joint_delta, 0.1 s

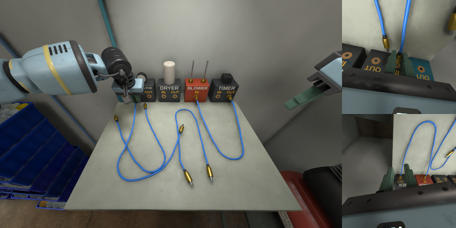R joints 136 70 -72 120 -79 101 -146, 446 -326 191, 27 8 -96, -31 95 0, 25. L joints 132 31 -100 88 -97 74 -122, 639 163 45, 34 -1 -94, 1 100 -1, 14. Torso joints 339. Base. Head 0 45. Camera 217 0 381, 70 0 -71, 0 -100 0

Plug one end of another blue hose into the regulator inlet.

R499500500499500500499500 L497492501479502498488486 B500500500
